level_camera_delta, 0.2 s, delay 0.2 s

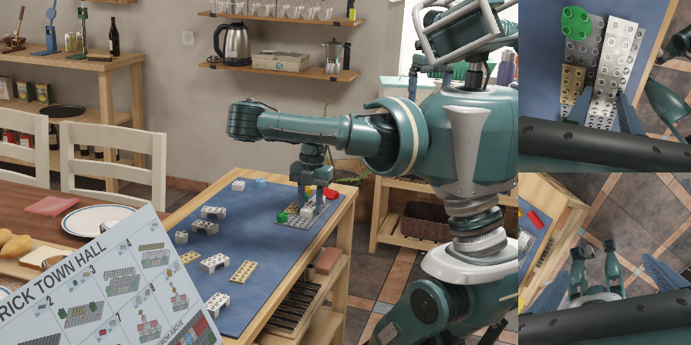R 493 404 1759, 0 100 0, 89 0 46, 110. L 155 685 1596, 1 100 -1, 91 -1 -41, 38. Base. Camera 722, 1 35 94, 100 -2 0

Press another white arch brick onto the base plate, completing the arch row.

R500500500 L473472499501516500503 B500500500
